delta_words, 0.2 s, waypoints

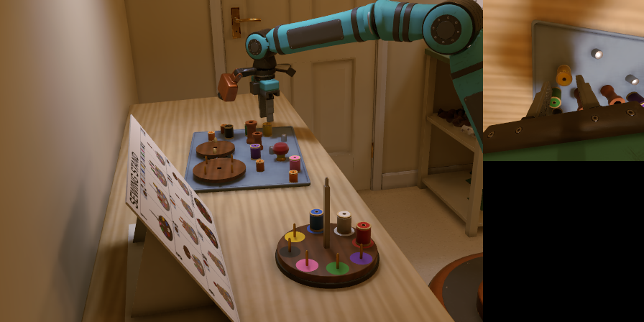R 47 527 1600, 0 100 -1, 37 -1 -93, 42. Camera 601, -2 39 92, 100 6 0

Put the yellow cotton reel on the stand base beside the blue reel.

R right 1 down 13 near 1
